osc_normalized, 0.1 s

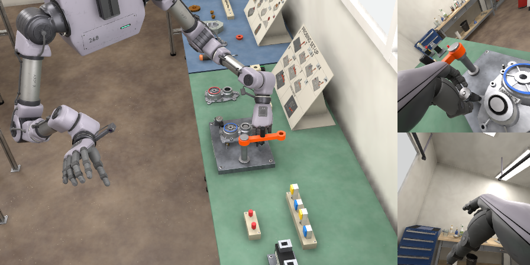R 569 -330 464, 88 -15 -44, 32 -50 80, 96, tips 15 -12 123, 26 105 124, 5 106 125, -16 106 122, -40 102 103. L 404 383 80, -1 0 -100, -70 72 1, 36, tips 15 -21 124, 23 -72 125, 5 -72 125, -11 -41 65, -27 -38 59. Base. Camera 1423 -563 1333, -63 41 -66, 60 80 -7

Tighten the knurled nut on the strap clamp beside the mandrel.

[0.000, 0.000, 0.000, 0.000, 0.000, 0.000, -1.00, 0.000, 0.000, 0.000, 0.000, 0.000, 0.000, 0.000, 0.000, 0.000, 0.000, 0.000, 0.000, 0.000, 0.000, 0.000, 0.006, -0.003, -0.003, -0.002, 0.004, 0.276, 0.26, 0.000, 0.000, 0.000, 0.000, 0.000, 0.000, 0.000, 0.000, 0.000, 0.000, 0.000, 0.000, 0.000, 0.000, 0.000, 0.000, 0.000, 0.000]
